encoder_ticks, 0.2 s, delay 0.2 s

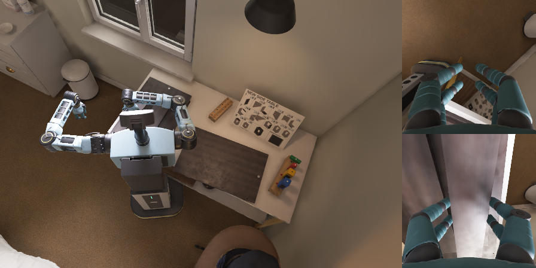R joints 73 -2 -80 86 -108 98 -148, 386 106 858, 0 0 -100, 59 80 0, 59, tips 19 -36 130, 19 40 131, -19 39 131, -19 -36 131. L joints 27 78 -34 101 -103 86 22, 419 451 815, -1 3 -100, 100 8 -1, 21, tips 19 19 131, 19 -19 131, -19 -19 131, -19 20 131. Torso joints 633. Base. Camera -473 -143 2448, 39 -11 -91, -9 -99 8
2874,2021,1132,3022,814,3165,360,59,19,-36,130,19,40,131,-19,39,131,-19,-36,131,2351,2941,1660,3192,872,3029,2296,21,19,19,131,19,-19,131,-19,-19,131,-19,20,131,633,0,0,2048

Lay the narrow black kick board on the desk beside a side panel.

2874,2024,1134,3026,814,3165,361,44,19,5,114,19,-20,99,-19,-24,93,-19,23,96,2351,2942,1660,3194,871,3030,2298,21,19,19,131,19,-19,131,-19,-19,131,-19,20,131,633,6,-19,1957
